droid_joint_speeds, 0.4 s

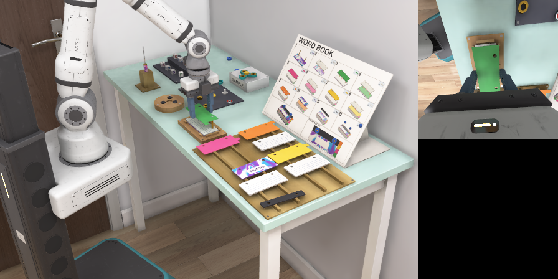R joints 37 7 128 0 45 70, 362 -224 63, 1 0 -100, 96 -29 0, 52. Torso joints 405. Base. Camera -640 -1230 810, 61 60 -51, 68 -73 -4

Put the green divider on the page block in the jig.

[0.00, 0.06, 0.03, 0.00, -0.09, 0.00, 0.53, 0.000, 0.000, 0.000, -0.002]
